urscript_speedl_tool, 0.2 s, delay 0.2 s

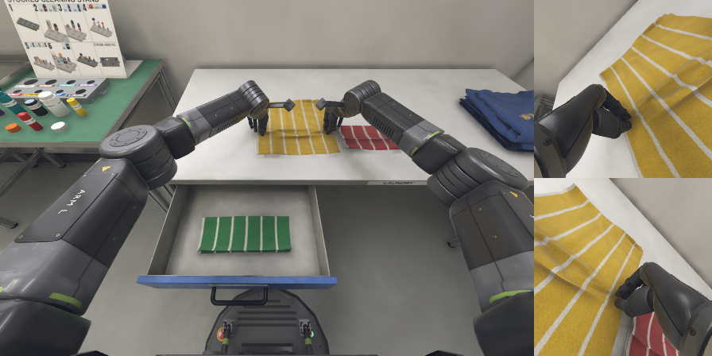R 231 481 588, 0 100 2, -9 -2 100, 0, tips 15 34 125, 21 48 125, 4 49 125, -13 47 122, -28 49 109. L -16 481 582, 1 100 2, -7 2 -100, 0, tips 15 -33 125, 21 -47 124, 4 -48 125, -13 -47 122, -27 -49 109. Base. Head 0 47. Camera 1297, 0 80 59, 100 0 0

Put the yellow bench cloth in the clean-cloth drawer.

speedl(in_tool([0.003, -0.027, -0.102, 0.00, 0.00, 0.00]), a=5) # right
rq_move(255) # right
set_thumb([0.000, 0.000, 0.000]) # right
set_index([0.000, 0.000, 0.000]) # right
set_middle([0.000, 0.000, 0.000]) # right
set_ring([0.000, 0.000, 0.000]) # right
set_little([0.000, 0.000, 0.000]) # right
speedl(in_tool([0.002, 0.017, -0.105, -0.02, 0.00, 0.04]), a=5) # left
rq_move(255) # left
set_thumb([0.000, 0.000, 0.000]) # left
set_index([0.000, 0.000, 0.000]) # left
set_middle([0.000, 0.000, 0.000]) # left
set_ring([0.000, 0.000, 0.000]) # left
set_little([0.000, 0.000, 0.000]) # left
set_base([0.000, 0.000, 0.00])
set_head([0.00, 0.00])
